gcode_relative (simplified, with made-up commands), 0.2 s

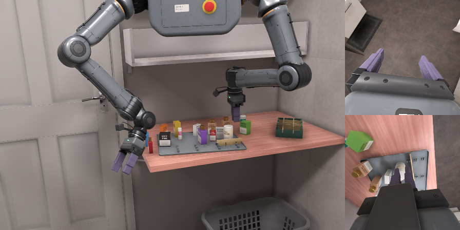R 246 -159 123, 5 -5 -100, -96 -28 -3, 15. L -204 271 53, -59 33 -74, 70 67 -26, 94. Base. Camera -1236 -111 536, 95 17 -25, 16 -99 -4

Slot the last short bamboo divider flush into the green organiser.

T1 G91 G1 X-29.9 Y20.3 Z3.9 A1.4 B1.8 C1.2 S15.3
